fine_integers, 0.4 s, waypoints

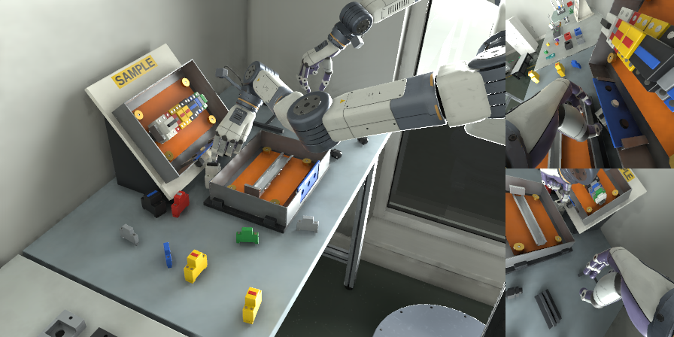R 590 -125 179, 0 0 -100, 77 64 -1, 26, tips 15 26 124, 24 67 125, 7 67 125, -10 40 66, -22 39 59. L 676 222 104, 28 9 -96, 21 -98 -3, 26, tips 15 -19 124, 15 -75 125, 6 -43 75, -10 -40 66, -21 -39 59. Base. Camera -18 1062 837, 46 -66 -59, -82 -57 0
58988,-12498,17864,-13354,-28427,89,2631,1465,2595,12411,2357,6727,12542,653,6725,12539,-973,4012,6576,-2165,3938,5950,67593,22215,10393,-30265,-3195,-4474,2564,1505,-1861,12445,1509,-7514,12535,613,-4335,7467,-1021,-4003,6569,-2123,-3918,5917,0,0,0

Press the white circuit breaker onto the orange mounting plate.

58993,-12521,17844,-13357,-28427,89,2617,1450,2607,12441,2353,6722,12544,656,6741,12545,-977,4008,6558,-2125,3936,5886,67882,22297,9496,-30266,-3187,-4482,2598,1495,-1882,12442,1501,-7452,12554,607,-4278,7443,-1028,-3996,6572,-2166,-3896,5846,-2,-1,-2
